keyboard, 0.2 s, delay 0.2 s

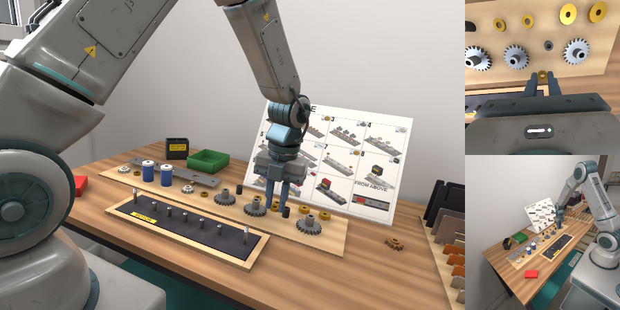R 128 309 575, 1 100 0, 90 -1 -43, 21. Base. Camera 1220, 3 32 95, 100 -9 0

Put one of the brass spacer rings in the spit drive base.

> a39 r1 s19 x8
